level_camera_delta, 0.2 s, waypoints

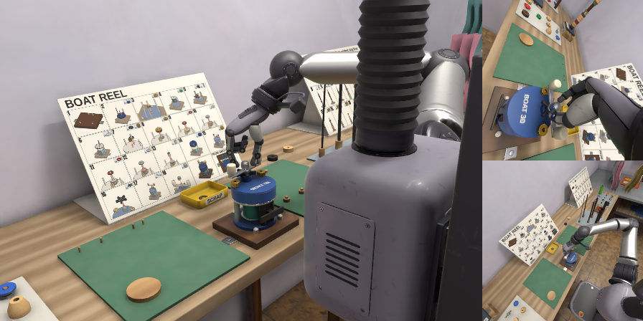R -8 293 780, 1 100 0, -99 1 -13, 11, tips 13 22 104, 13 56 105, 6 36 62, -8 34 56. Base. Camera 429, -2 35 94, 100 5 0

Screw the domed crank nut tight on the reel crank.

R499499500500435501501t500500500i500500500m500500500r500500499 B500500500
